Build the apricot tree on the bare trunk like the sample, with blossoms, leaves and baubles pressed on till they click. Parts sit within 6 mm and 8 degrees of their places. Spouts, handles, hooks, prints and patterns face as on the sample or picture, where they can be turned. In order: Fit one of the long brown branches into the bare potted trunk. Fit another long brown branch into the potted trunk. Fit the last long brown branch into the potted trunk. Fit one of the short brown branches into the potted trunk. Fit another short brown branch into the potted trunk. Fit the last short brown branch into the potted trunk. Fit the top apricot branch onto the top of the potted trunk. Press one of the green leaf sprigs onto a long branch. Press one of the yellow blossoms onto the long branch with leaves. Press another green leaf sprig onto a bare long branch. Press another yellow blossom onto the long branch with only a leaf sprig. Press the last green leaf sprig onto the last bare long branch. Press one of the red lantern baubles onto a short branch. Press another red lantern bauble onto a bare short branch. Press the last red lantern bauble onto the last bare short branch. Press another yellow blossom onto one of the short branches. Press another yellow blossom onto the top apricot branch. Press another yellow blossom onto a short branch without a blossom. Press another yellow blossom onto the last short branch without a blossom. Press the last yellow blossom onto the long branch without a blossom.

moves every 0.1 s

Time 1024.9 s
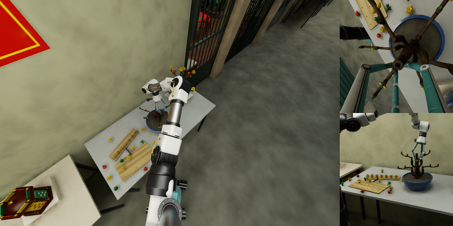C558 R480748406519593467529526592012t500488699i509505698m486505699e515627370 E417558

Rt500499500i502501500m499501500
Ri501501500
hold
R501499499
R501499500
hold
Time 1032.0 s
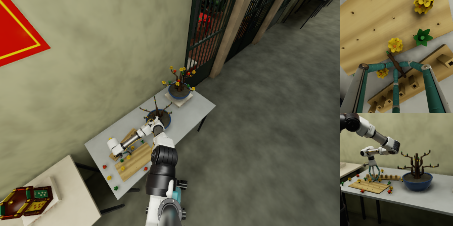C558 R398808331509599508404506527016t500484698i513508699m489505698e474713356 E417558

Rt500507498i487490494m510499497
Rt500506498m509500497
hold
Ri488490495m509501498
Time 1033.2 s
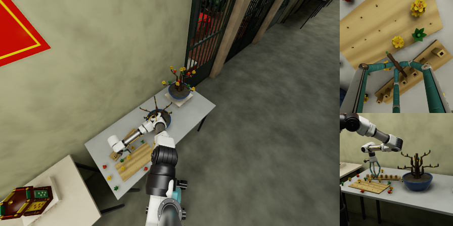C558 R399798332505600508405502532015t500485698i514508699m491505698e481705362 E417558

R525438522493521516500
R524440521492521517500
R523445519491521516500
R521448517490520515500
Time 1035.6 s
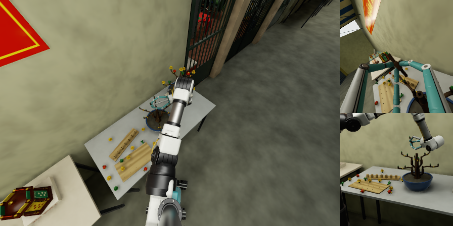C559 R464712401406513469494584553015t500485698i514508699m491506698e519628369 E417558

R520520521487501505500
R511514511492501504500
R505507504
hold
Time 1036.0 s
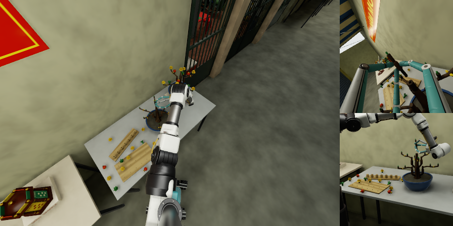C559 R470717406405505468490590543015t500485698i514508699m491506698e515643372 E417558

hold
R499499498
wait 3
R498499498
hold
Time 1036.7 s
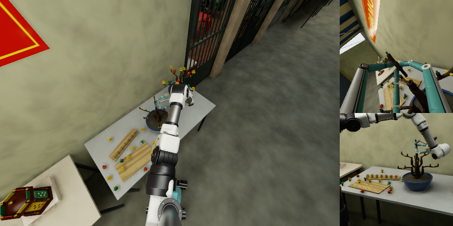C559 R470718407405504469490590543015t500485698i514508699m491506698e515643373 E417558

hold
hold
R501503498497503499500
R502507497494507499500t501505498i484490493
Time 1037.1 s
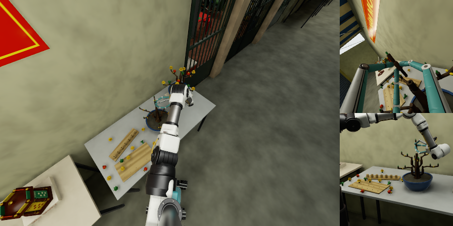C559 R470718407405504470491591541015t500485698i514508699m491506698e515643373 E417558

R502511497493508499500
R502512497494507499500
R501510498
R500508498
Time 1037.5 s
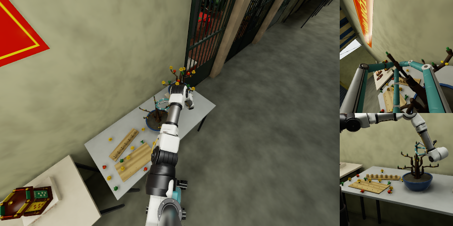C559 R471723407403503477494593536015t500486698i514508699m491506698e514645373 E417558

R499506498
R499506498
R499506498
R499506498
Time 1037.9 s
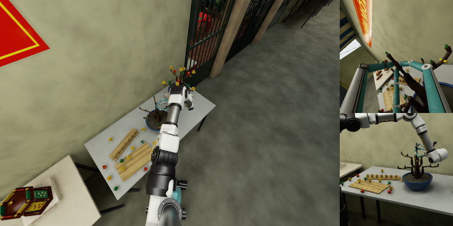C559 R470725407403503477494593536015t500485698i514507699m491506698e513647374 E417558

hold
hold
hold
R499504499t501507498i479489491m507502498
R499506499t501508497i478489490m509501497
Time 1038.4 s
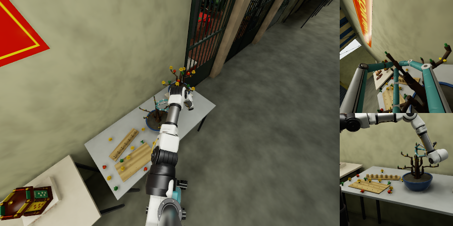C558 R471726408403503477494593536015t500484698i515506699m492504698e513649374 E417558

Rt501509498i479489491
R499504498t501509498i480491492
Rt500510497i482493494m510496495
hold
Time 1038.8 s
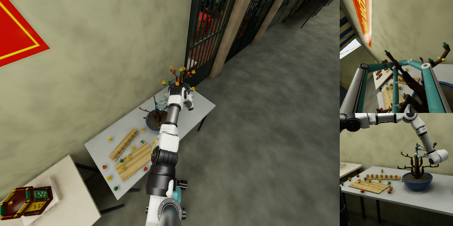C559 R471727408403503477494593536012t500486698i516505699m493501697e512650374 E417558

hold
R499496497
R499491497t500506498i482495495m507500498
R499487497i483495494m506500498
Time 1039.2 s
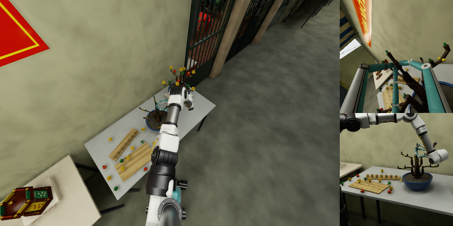C559 R471726407403503477495593536010t500489697i516507699m495500696e512649374 E417558

R499484497t500504499i483494495
R499477498i484491494
R499473498t500501500m504500499
R500478498
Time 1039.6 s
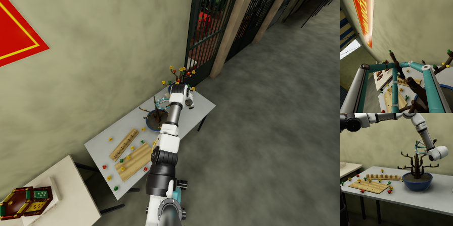C559 R470720407403503477494593536009t500490697i512510699m494499696e515643373 E417558

R500488498i489490495
hold
hold
hold
hold
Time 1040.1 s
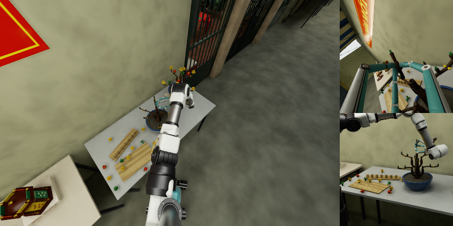C559 R470717407403503477495593536009t500489697i512510699m494498696e515640372 E417558

R499502499505499503500i490491496
R500505499509498506500
R500507500512498508500
R500508500513498508500e499532504
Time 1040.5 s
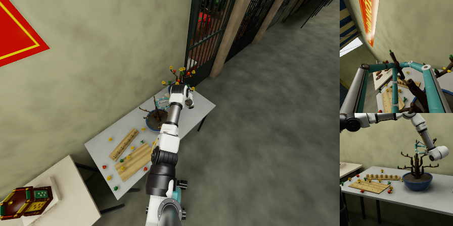C559 R471719407403500475489590543009t500489697i512510699m494498696e514645373 E417558

R499508499512498507500e504529502
R498508498511498505500i490490496e505525501
R497505498507499503500
hold
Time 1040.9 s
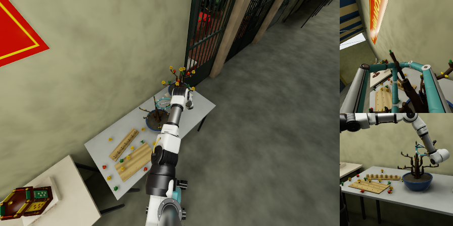C559 R470722407404496473482582554009t500489697i512510699m494498696e516650373 E417558

hold
hold
R500498497
hold
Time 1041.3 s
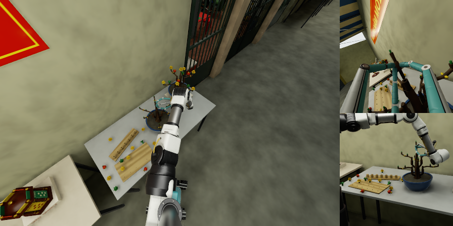C559 R470722407404496473482582554009t500489697i512510699m494498696e517650373 E417558

hold
R499497498
Re499509501
Ri490491496e503508499
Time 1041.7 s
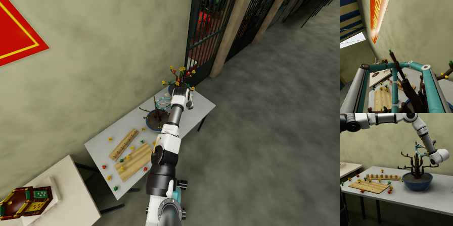C559 R470721407404497473482582554009t500489697i512510699m494498696e517649373 E417558

Re506509498
Re507508497
Re508509496
Re509510496
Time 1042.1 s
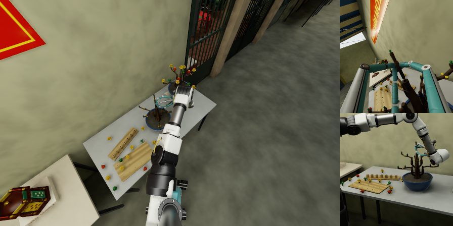C559 R471715407404497473482582554009t500489697i512510699m494498696e522643371 E417558

Re508511496
Re506511496
Re505512496
Rm506502498e505513496
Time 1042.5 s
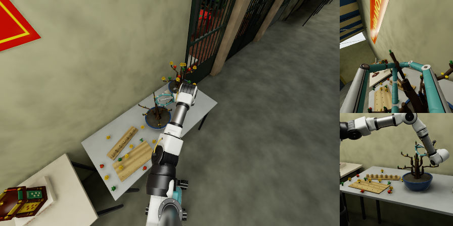C559 R471707407404497473482582554009t500489697i512510699m494498696e526636369 E417558

Re504514496
Re502513497
R500499499
Re499511501
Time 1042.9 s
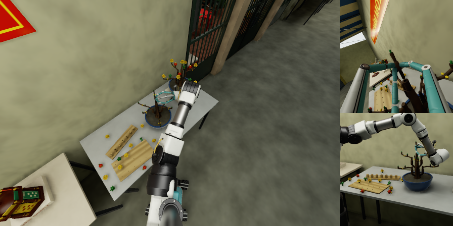C559 R472700407404497473482582554009t500489697i512510699m494498695e529631366 E417558

Rt500503499
R499500498
hold
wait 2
R499501499500499499500
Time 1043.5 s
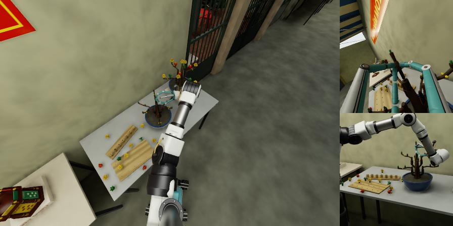C559 R472700407404497473482582554009t500489697i512510699m494498695e529631366 E417558

R500502500500498499500
R500502500500497499500
R500502500
R500501499
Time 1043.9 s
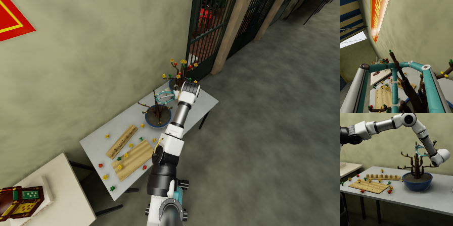C559 R472701408404497471481582554009t500489697i512510699m494498695e528632367 E417558

R499502498
R499502498
R499504498
R499504499
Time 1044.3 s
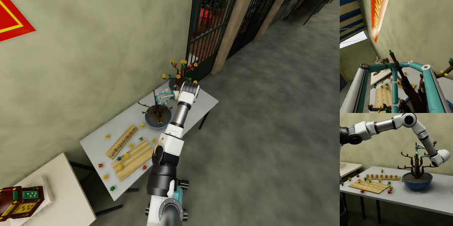C559 R472702407405497470481582554009t500489697i512510699m494498695e528633367 E417558

R500504499
R500504499
R499504498m506503499
Ri489494496
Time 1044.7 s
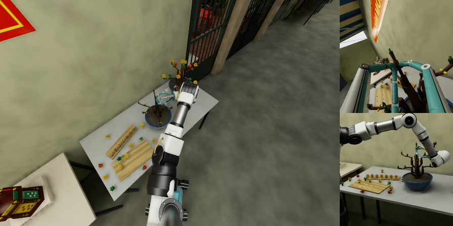C559 R472703408405497470481582554009t500489697i514507699m494498695e527635368 E417558

Ri487496496
hold
Ri486497496
Rm506502499
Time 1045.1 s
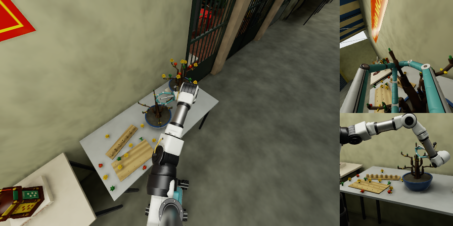C558 R472704408405497470481582554009t500489697i514507699m494498695e527635368 E417558

Ri486497496
Rt500510496i478493492m514498495
Rt500519491i467487485m524492488
Ri466486485
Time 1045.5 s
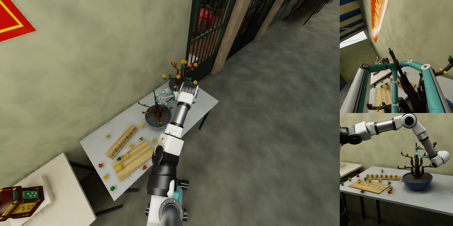C558 R472704408405497470481582554007t500491696i513508699m494498695e527635368 E417558

Rt500519493i464484484m526490487
R499502498499500499500
R499503498
R499504498
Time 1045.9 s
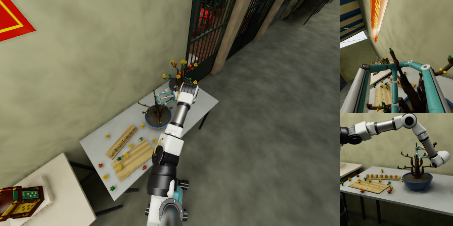C559 R472704408405497470481582554007t500492696i513508699m495497695e527635368 E417558

R499504498
R499504498
hold
hold
